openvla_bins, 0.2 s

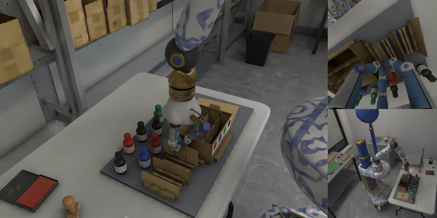R 44 89 726, 2 81 58, -100 2 1, 0, tips 0 -5 145, 10 6 145, -7 5 144. Base. Camera 1147, -3 -81 -59

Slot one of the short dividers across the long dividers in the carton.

130 107 117 128 131 130 0 128 129 128 127 127 128 129 127 127 128 128 128
